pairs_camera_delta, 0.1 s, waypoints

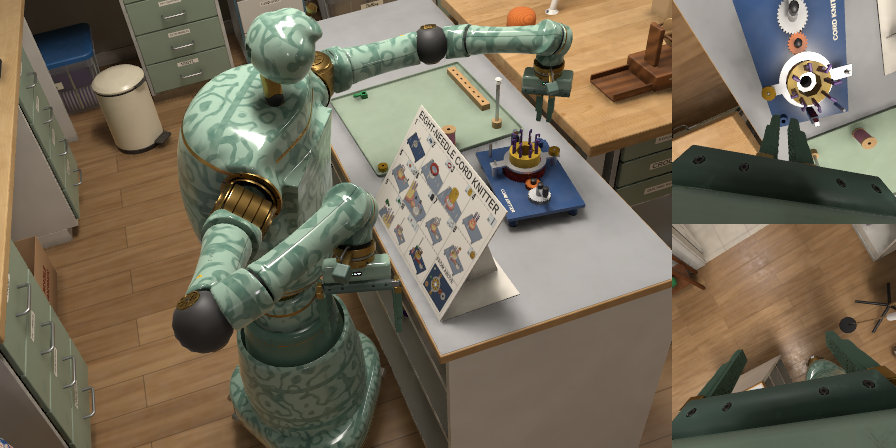R 45 174 1222, 11 95 31, -99 9 7, 110. L 510 -265 1767, 12 73 68, -93 -15 32, 13. Base. Camera 1241, -12 -73 -68

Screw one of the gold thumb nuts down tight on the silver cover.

R: position x=+1 y=-1 z=+0 | L: position x=+3 y=+1 z=-3 rotation rx=-1.3 ry=-7.7 rz=-7.1 | base forward=+0 left=+0 turn_left=+0.0
